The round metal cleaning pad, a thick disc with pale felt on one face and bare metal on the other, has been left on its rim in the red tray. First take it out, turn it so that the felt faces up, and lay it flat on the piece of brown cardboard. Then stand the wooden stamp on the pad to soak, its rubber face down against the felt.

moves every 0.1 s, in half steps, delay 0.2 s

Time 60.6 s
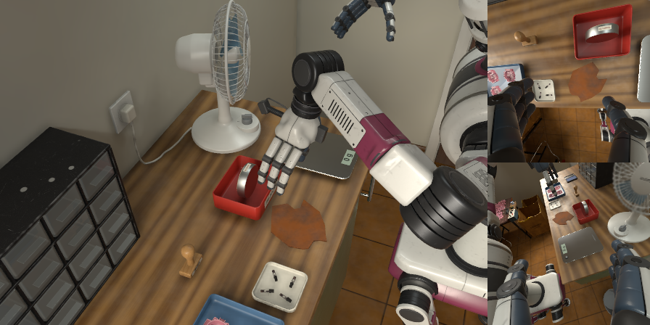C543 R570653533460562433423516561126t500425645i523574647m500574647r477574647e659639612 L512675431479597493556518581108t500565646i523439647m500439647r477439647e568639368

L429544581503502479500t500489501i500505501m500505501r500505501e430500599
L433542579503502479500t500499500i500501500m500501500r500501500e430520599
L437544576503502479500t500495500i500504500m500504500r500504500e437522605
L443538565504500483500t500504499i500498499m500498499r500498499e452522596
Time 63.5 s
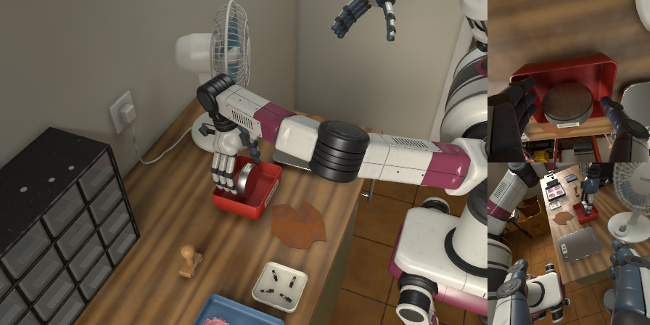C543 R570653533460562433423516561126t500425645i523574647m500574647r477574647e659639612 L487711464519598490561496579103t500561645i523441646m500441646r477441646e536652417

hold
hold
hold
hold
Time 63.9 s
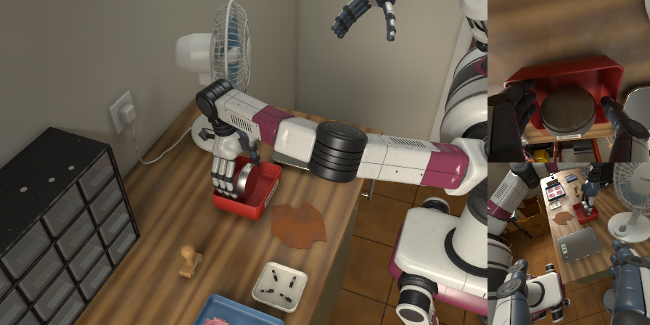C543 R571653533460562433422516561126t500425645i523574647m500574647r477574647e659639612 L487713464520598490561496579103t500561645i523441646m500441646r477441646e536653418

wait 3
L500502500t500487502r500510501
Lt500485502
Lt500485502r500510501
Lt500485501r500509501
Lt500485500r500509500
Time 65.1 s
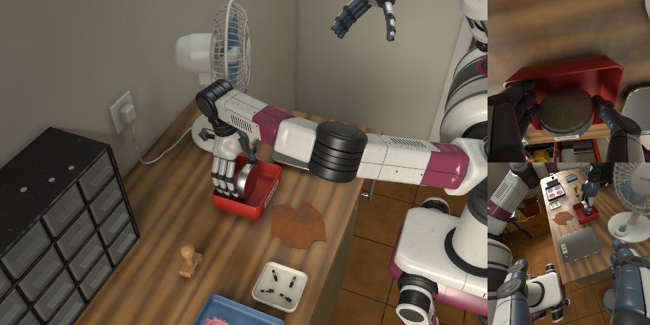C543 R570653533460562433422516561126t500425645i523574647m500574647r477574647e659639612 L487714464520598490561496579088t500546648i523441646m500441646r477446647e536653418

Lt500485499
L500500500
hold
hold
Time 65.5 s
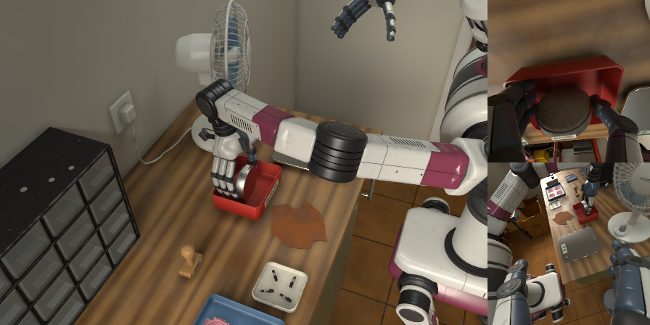C543 R571653533460562433422516561126t500425645i523574647m500574647r477574647e659639612 L487713464520598490561496579084t500543648i523441646m500441646r477443647e536653418

L504478497505502507500
L505454495512504514500
L509434493517508522500
L511428490520508523500
L509440493517506520500
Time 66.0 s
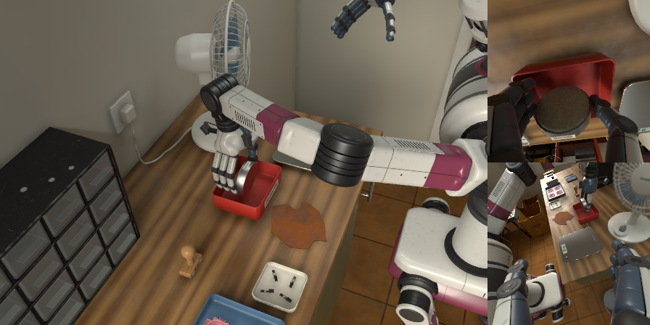C543 R570653533460562433422516561126t500425645i523574647m500574647r477574647e659639612 L488707463513599495563496577084t500542648i523441646m500441646r477442647e537651413

L505458493512504514500e522480458
L504478497507502507500
hold
hold
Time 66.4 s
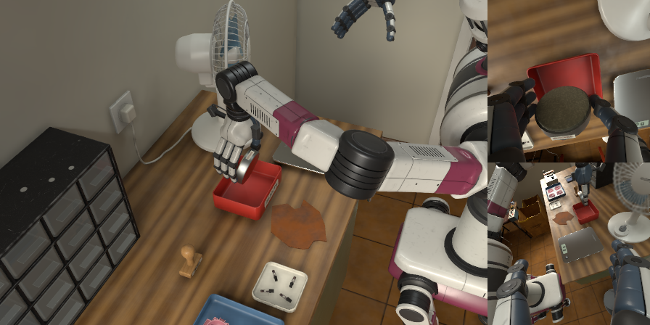C543 R570653533460562433422516561126t500425645i523574647m500574647r477574647e659639612 L489696462499600506567496574084t500542648i523441646m500441646r477442647e542646401

hold
hold
L509500493505504507500
L518502485510506515500
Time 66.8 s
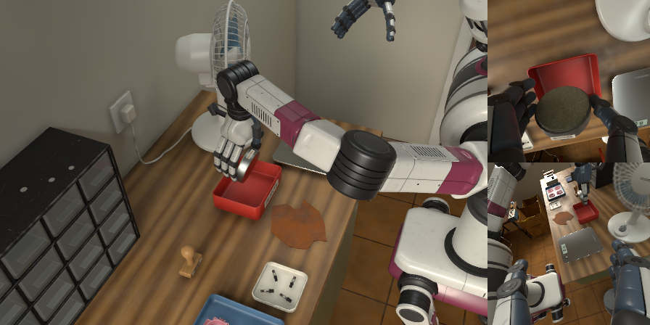C543 R570653533460562433422516561126t500425645i523574647m500574647r477574647e659639612 L489696462499600507567496574084t500542648i523441646m500441646r477442647e543645400

L527504476517508522500
L532504473522508525500
L536506470522510527500
L536506470522510527500
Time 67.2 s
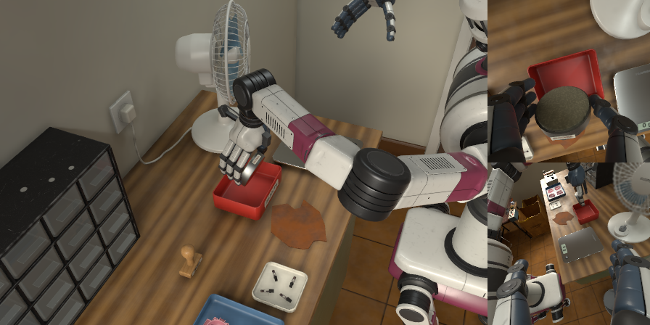C543 R571653533460562433422516561126t500425645i523574647m500574647r477574647e659639612 L493697459488598516571497571084t500542648i523441646m500441646r477442647e547647389

L534506473524510527500
L534508473524510527500
L536508470525512529500
L536508470523512529500
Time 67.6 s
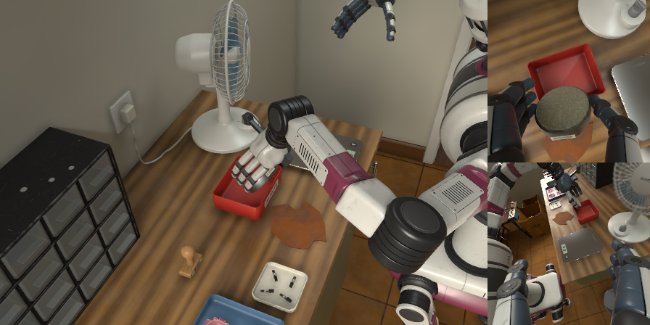C543 R570653533460562433422516561126t500425645i523574647m500574647r477574647e659639612 L500698453470590533576501565084t500542648i523441646m500441646r477442647e557657369

L534508473522510527500
L534508473522510527500
L534508471524510527500
L534508471524510527500
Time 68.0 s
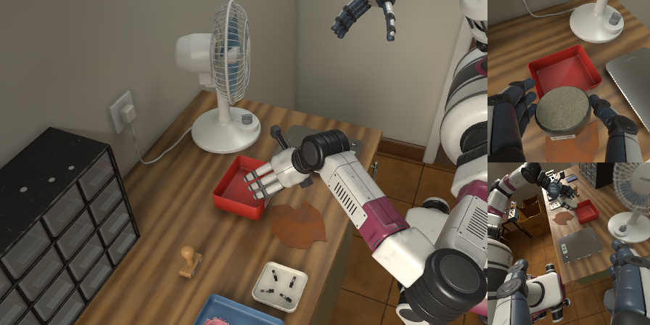C543 R570653533460562433422516561126t500425645i523574647m500574647r477574647e659639612 L507699448456575550580507560084t500542648i523441646m500441646r477442647e571672354

L534508473522512527500
L534510473523512529500
L534510473525510529500
L534510473524510527500
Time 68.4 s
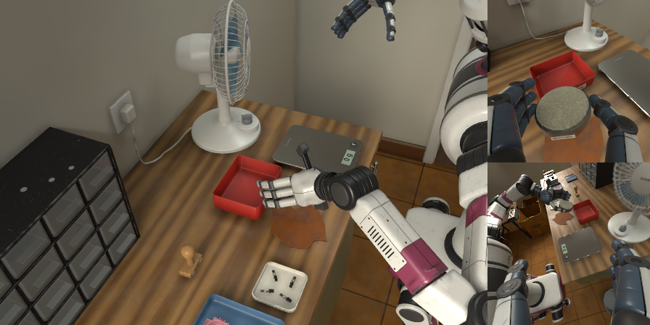C543 R570653533460562433422516561126t500425645i523574647m500574647r477574647e659639612 L514700442448555565582514555084t500542648i523441646m500441646r477442647e590689346

L532514473522510527500
L529524475520510525500
L522544483515508520500
L511564490510504511500
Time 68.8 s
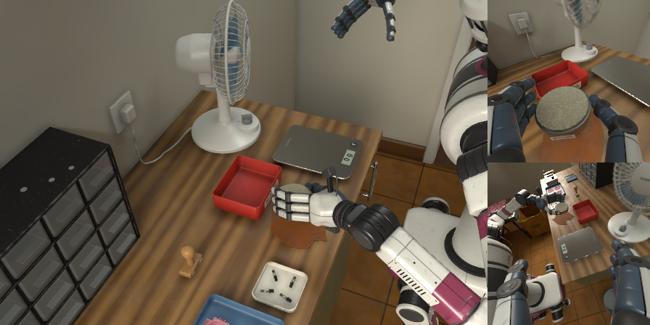C543 R570653533460562433422516561126t500425645i523574647m500574647r477574647e659639612 L521702437443532576583521552084t500542648i523441646m500441646r477442647e611706345

L503566495e531532518
L502558500e518518511
L500542500e509514509
L500528500e509510505
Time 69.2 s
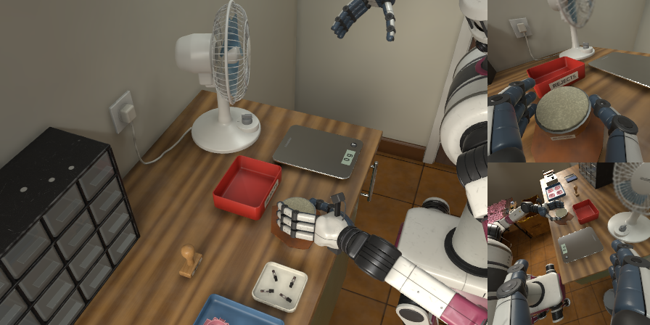C543 R570653533460562433423516561126t500425645i523574647m500574647r477574647e659639612 L523714435444523579582524552084t500542648i523441646m500441646r477442647e623718351

L500514498e504502501
Le502500500
hold
hold
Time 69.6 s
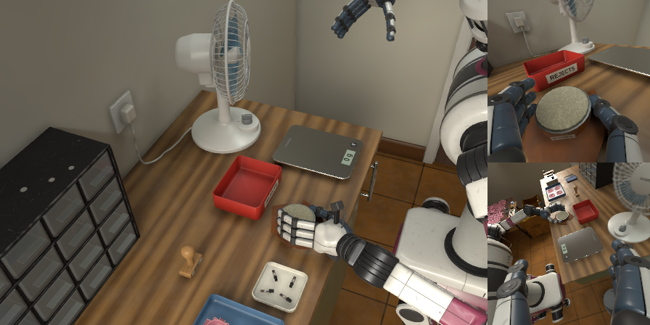C543 R571653533460562433422516561126t500425645i523574647m500574647r477574647e659639612 L523719435444523579582524552084t500542648i523441646m500441646r477442647e625720352

L500502500
Lt500494500r500508501
L500500500t500501500r500501500
Lt500502500i500498500m500498500r500499500
L500498500t500503500i500497500m500497500r500498500
L500496500t500504501i500495500m500495500r500497501
L500496500t500515500i500492500m500492500r500494500
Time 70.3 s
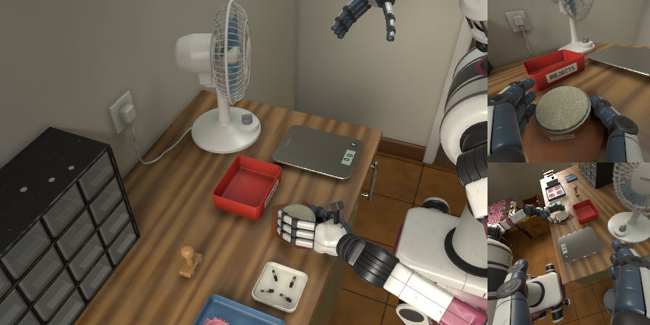C543 R570653533460562433422516561126t500425645i523574647m500574647r477574647e659639612 L523719435444524579582524552086t500543648i523440647m500440647r477440646e625720352

L500492500t500518499i500495500m500495500r500493500
L500484500t500518497i500498500m500498500r500497500
L498468500t500513497i500501500m500501500e489486492
L498448498r500501500e486478486
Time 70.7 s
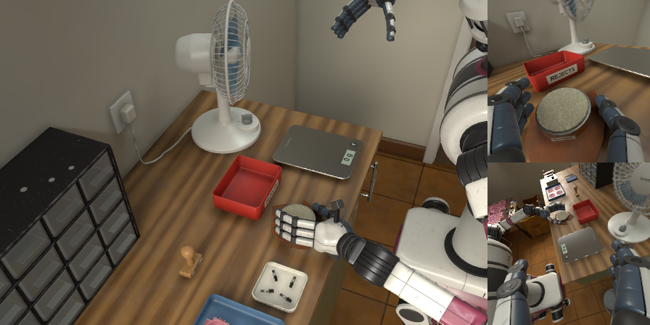C543 R570653533460562433422516561126t500425645i523574647m500574647r477574647e659639612 L523718435444524579582524551106t500556648i523433646m500433646r477434647e625720352

L489430494500498498500t500506498e475466480
L473418484497492494500
L456430474496484486500
L440460466495474481500
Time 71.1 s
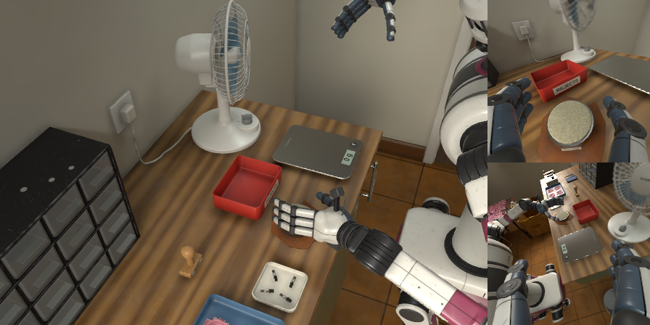C543 R571653533460562433422516561126t500425645i523574647m500574647r477574647e659639612 L522706433443525578582523552114t500566646i523434647m500434647r477434647e621715349

L432484462494470477500
L429494458492470475500
L429496456492468475500
L429496456492468475500
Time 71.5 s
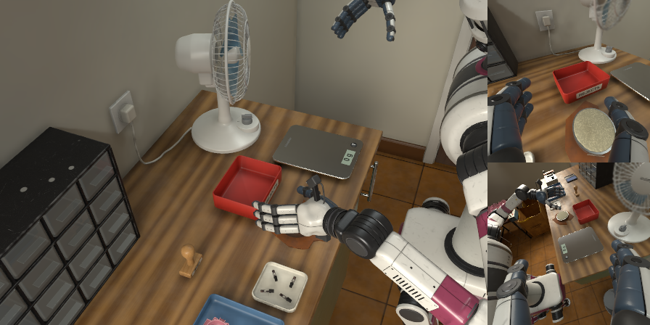C543 R570653533460562433423516561126t500425645i523574647m500574647r477574647e659639612 L509699426435537566575514565116t500567645i523434647m500434647r477434647e610704345

L429496456492468475500
L427494458490468475500
L427494458490468475500
L427496458492468475500
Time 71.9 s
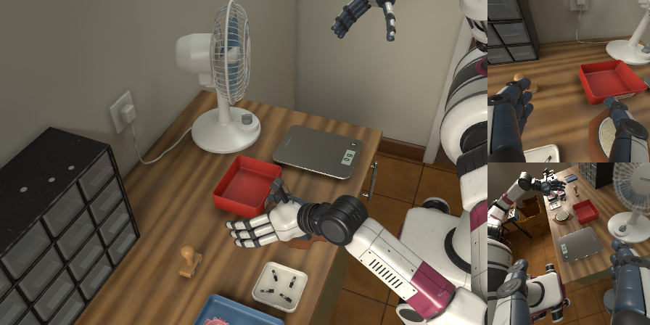C543 R570653533460562433423516561126t500425645i523574647m500574647r477574647e659639612 L494698417431553549560505580116t500567645i523434647m500434647r477434647e597694345

L429496458492470475500
L431496460490472475500
L440498464491474479500
L455500472494480485500
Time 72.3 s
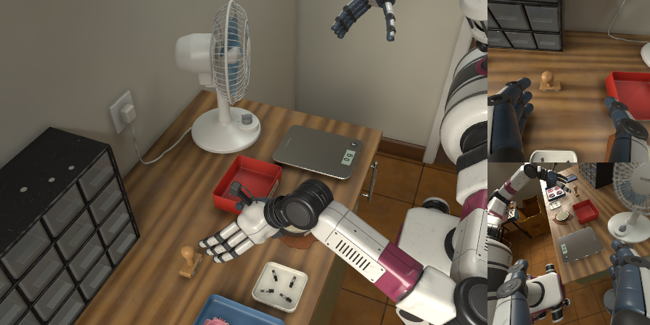C543 R570653533460562433423516561126t500425645i523574647m500574647r477574647e659639612 L478697408433567531543500590116t500567645i523434647m500434647r477434647e583682348

L473500482497488490500
L489500492497494496500
hold
hold
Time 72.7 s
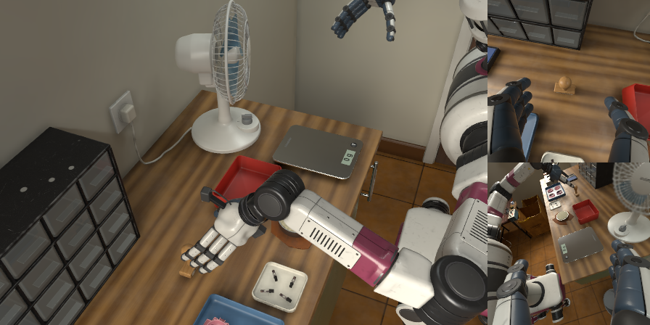C543 R570653533460562433423516561126t500425645i523574647m500574647r477574647e659639612 L470697403437575521532500595116t500567645i523434647m500434647r477434647e574674353

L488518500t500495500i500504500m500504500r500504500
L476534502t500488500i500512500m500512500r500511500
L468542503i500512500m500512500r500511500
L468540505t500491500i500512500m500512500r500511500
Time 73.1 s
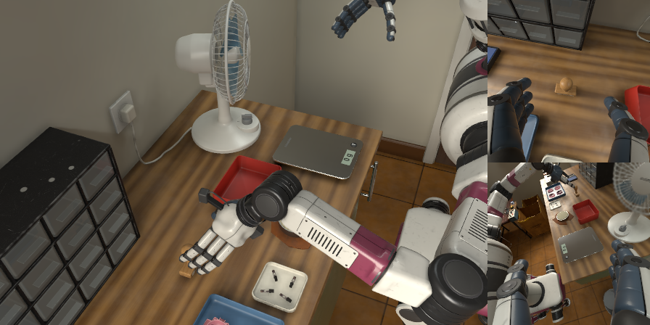C543 R571653533460562433422516561126t500425645i523574647m500574647r477574647e659639612 L469699403437575520531501595112t500565645i523436647m500436647r477436647e573674353

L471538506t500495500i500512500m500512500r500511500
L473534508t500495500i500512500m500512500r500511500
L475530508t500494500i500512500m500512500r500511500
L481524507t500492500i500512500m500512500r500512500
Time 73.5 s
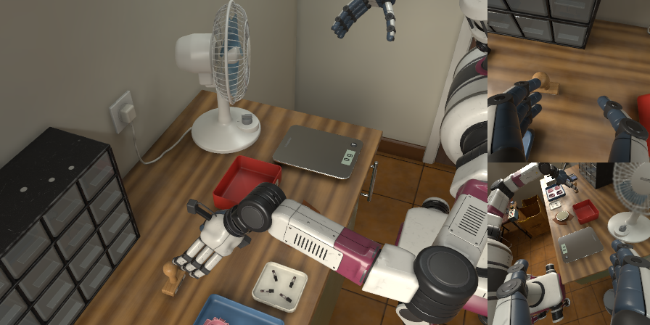C543 R571653533460562433422516561126t500425645i523574647m500574647r477574647e659639612 L462707404437575520531501595087t500556645i523451647m500451647r477450647e569672356

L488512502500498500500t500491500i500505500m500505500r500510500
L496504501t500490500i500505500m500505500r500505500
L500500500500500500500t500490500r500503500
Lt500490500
